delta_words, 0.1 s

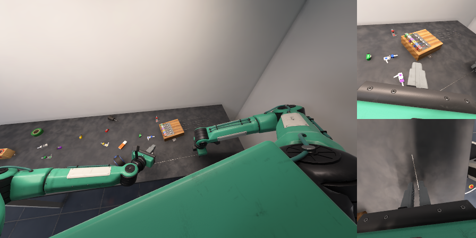R 132 731 306, 7 100 2, 20 0 -98, 11. L -147 645 302, 31 47 83, 93 0 -36, 0. Base. Head -22 51. Camera 760, 0 78 62, 100 0 0

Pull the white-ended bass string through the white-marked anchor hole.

R left 1 down 1 near 2 tipaway 0 L right 0 B500500500
